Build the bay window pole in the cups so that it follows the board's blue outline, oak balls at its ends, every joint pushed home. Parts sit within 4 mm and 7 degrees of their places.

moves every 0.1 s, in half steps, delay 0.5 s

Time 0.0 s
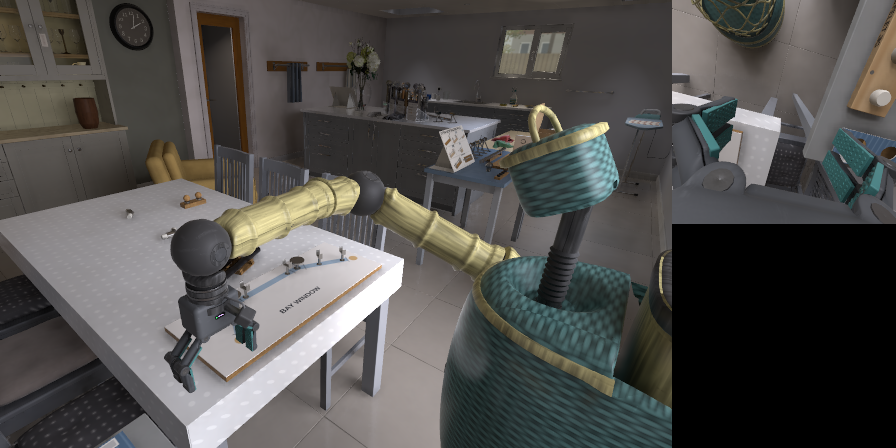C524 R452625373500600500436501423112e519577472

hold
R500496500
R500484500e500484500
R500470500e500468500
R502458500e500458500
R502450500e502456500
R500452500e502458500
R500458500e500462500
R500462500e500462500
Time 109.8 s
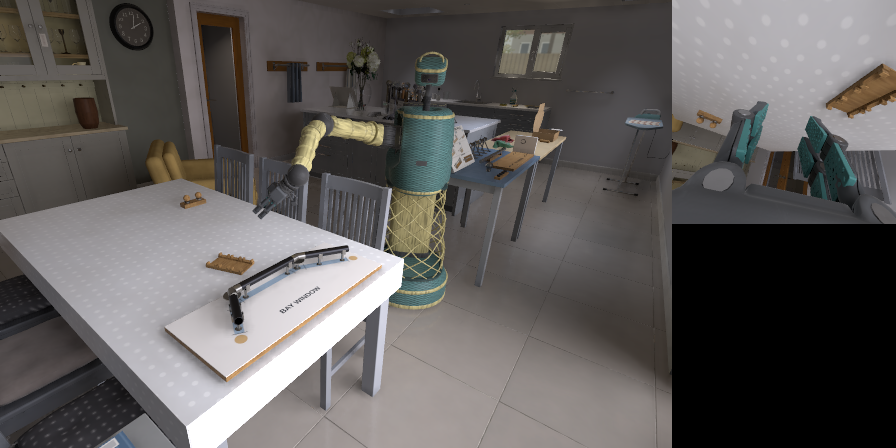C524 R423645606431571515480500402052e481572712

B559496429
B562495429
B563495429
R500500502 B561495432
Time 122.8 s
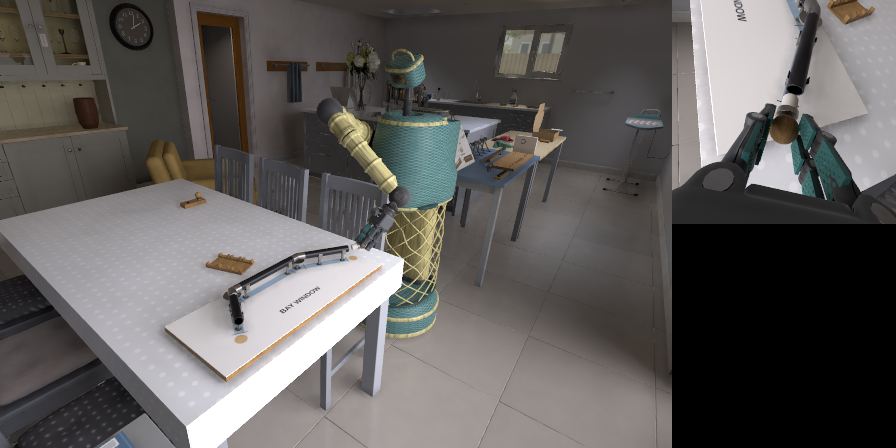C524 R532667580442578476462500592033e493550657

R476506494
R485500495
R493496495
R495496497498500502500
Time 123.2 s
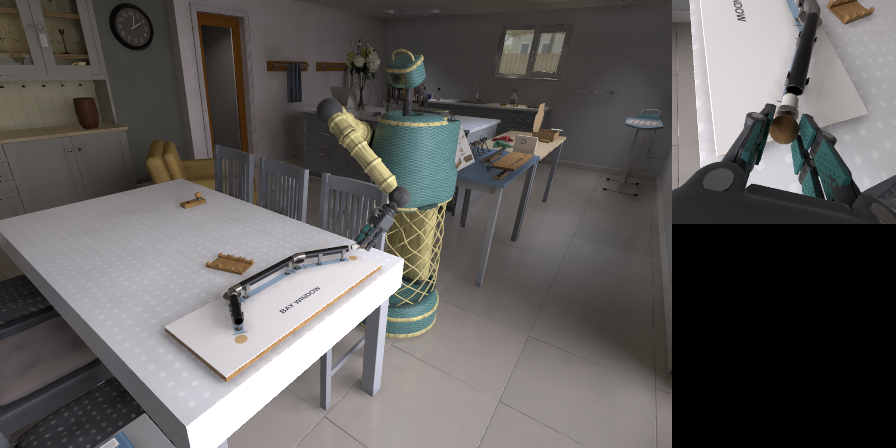C524 R530667580441577476462500593033e492550657

R493500497497500507500
R491504498494500511500
R489506496494500511500
R487506495498500509500
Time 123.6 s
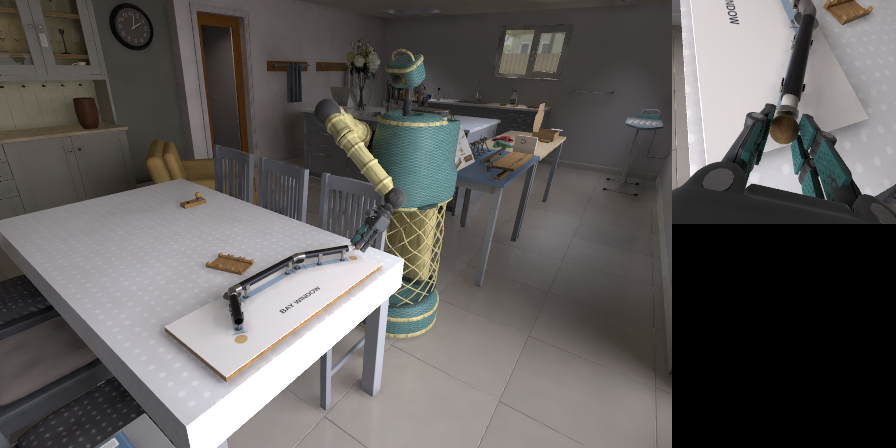C524 R527668579441577476463500593033e491550658

R487504495499500506500
R489502496
hold
R498500500
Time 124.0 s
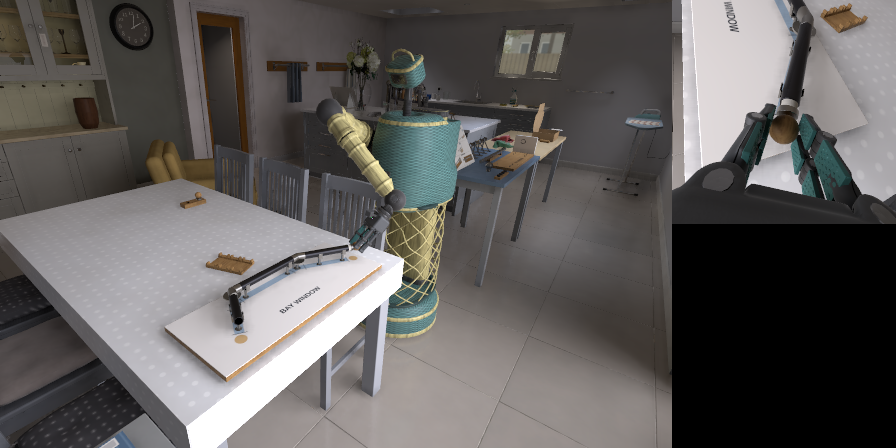C524 R525669578436572474463501593033e494550657

hold
hold
R500500500500500500519
hold
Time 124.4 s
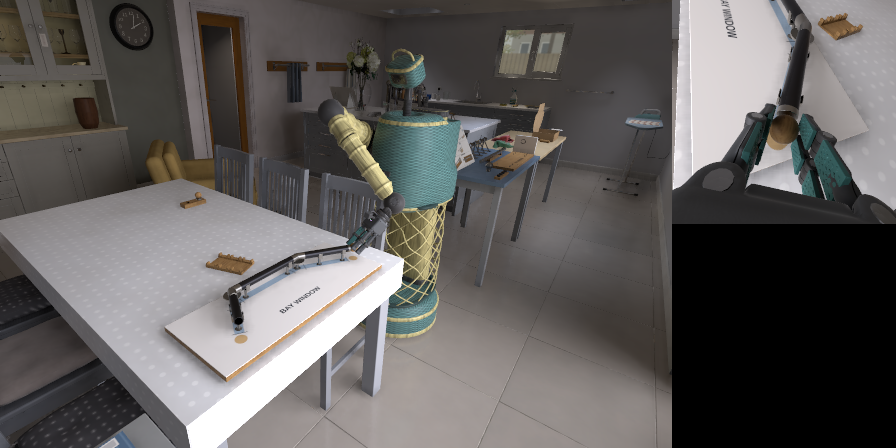C524 R522669577434571474463500593033e494550656

hold
hold
hold
hold
R511474506
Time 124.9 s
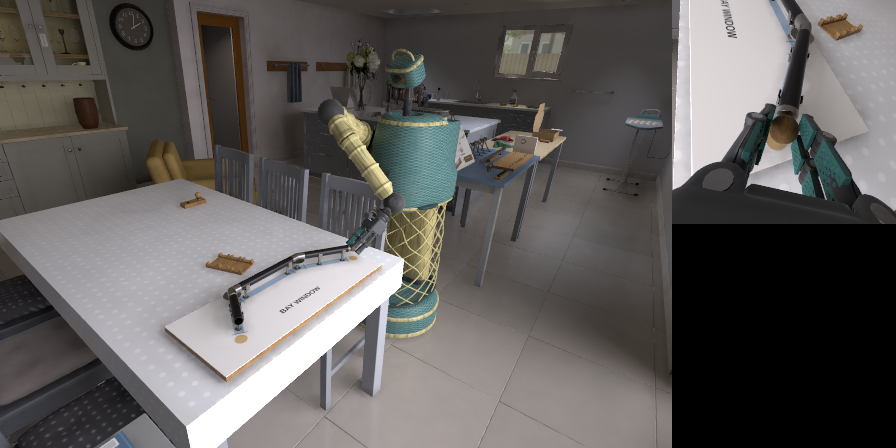C524 R522669577434571474463500593047e494550656

R523448514
R517432525502496498500
R504434532505492495500
R496456521
hold
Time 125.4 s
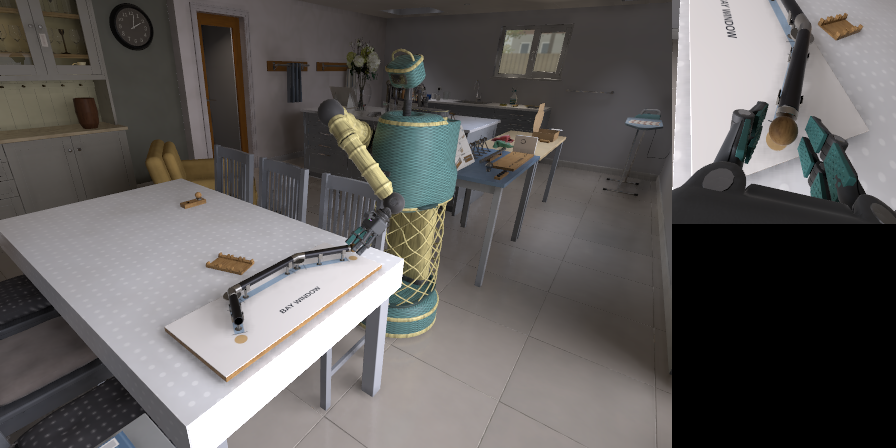C524 R523669577434571474463500593052e494549657

hold
hold
R465496521506490491500
R433494542513478481500
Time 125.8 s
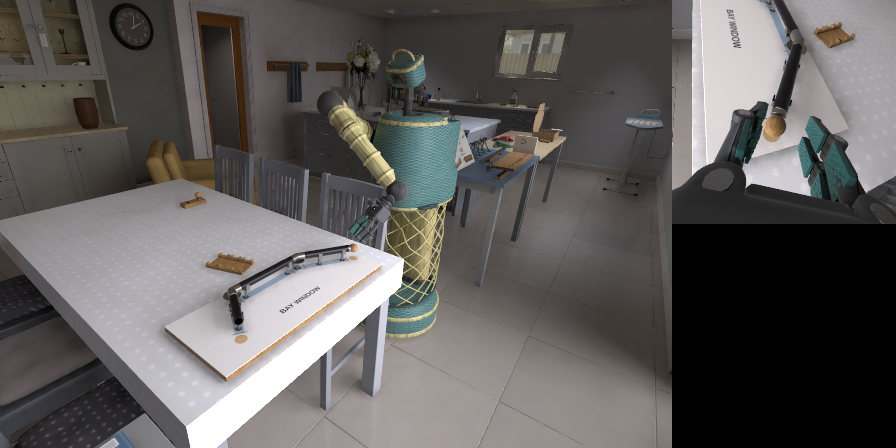C524 R525655583437572473460500592052e491540663

R411494553516474476500
R409500553518474478500
R412502550518474478500
R411502553516474478500
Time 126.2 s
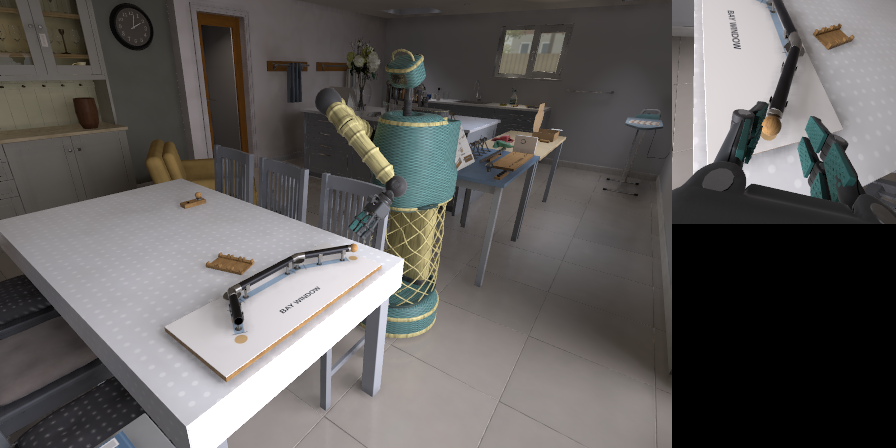C524 R525655583438573473459499591052e487539666

R407502553516474478500
R409502553516476478500
R413500552516476480500
R413500554517476482500
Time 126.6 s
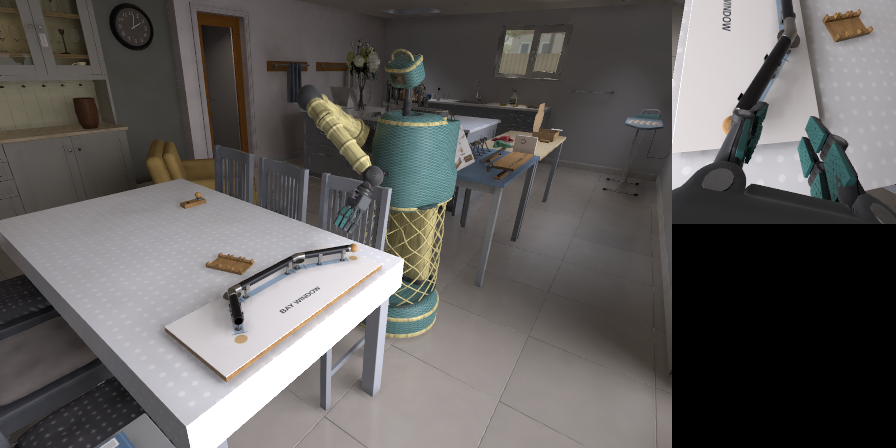C524 R506654594456586472442497581052e461539688

R412500560518478486500
R411502563519480492500e452530585
R413500564519482494500
R413502564519482494500
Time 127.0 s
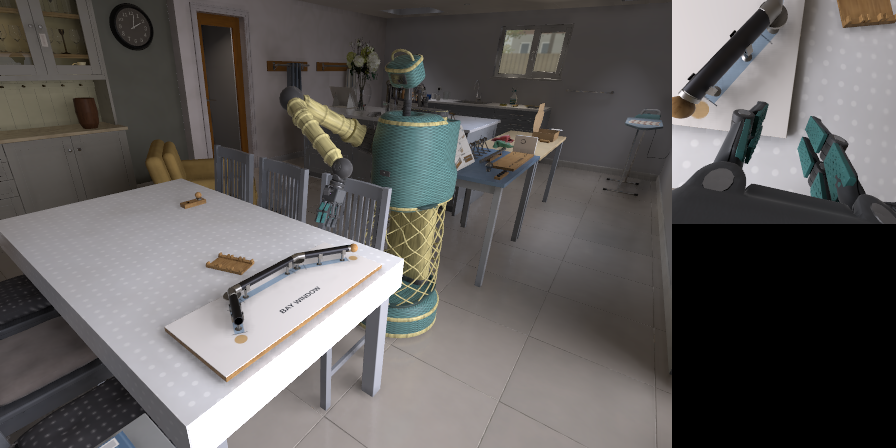C524 R487655606477594476427499568052e440544712

R413500566519482494500
R413502566521482494500
R413500564519482494500
R413500564519480494500
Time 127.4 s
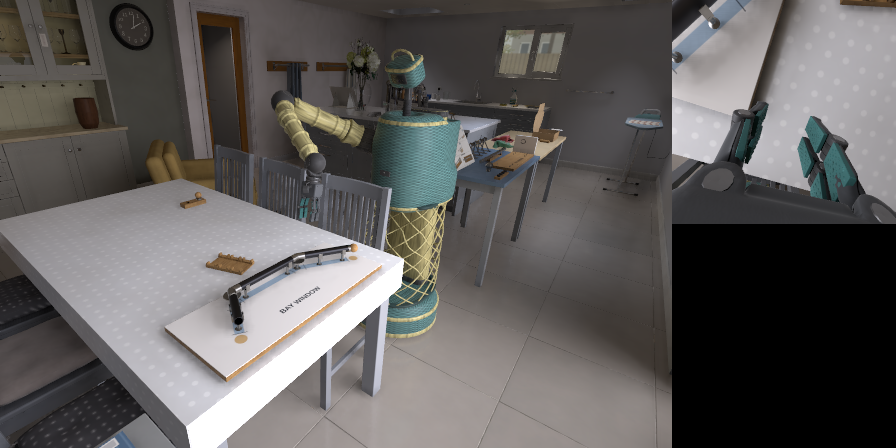C524 R467655620489598486416499555052e429550732

R413500566519480494500e484524552
R413500566519482494500
R413502564519482494500
R413500562519482494500
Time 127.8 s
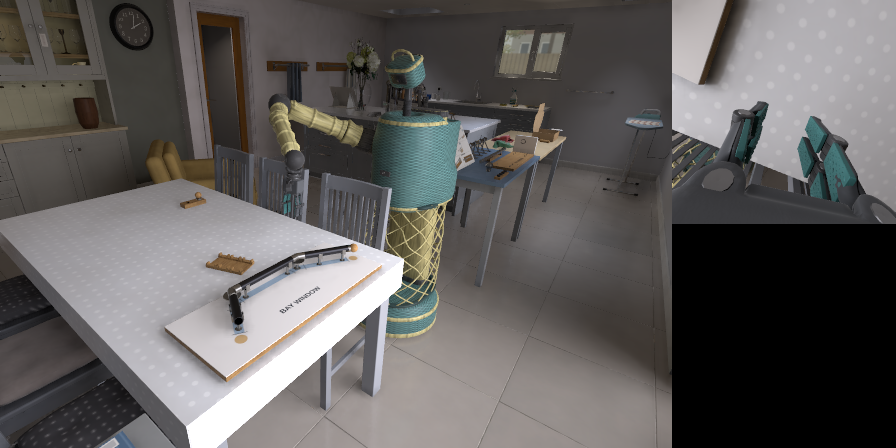C524 R448655635496600499410497542052e424554747

R413500562519482494500
R411498563520482496500
R407498557520482500500
R404498552519484502500
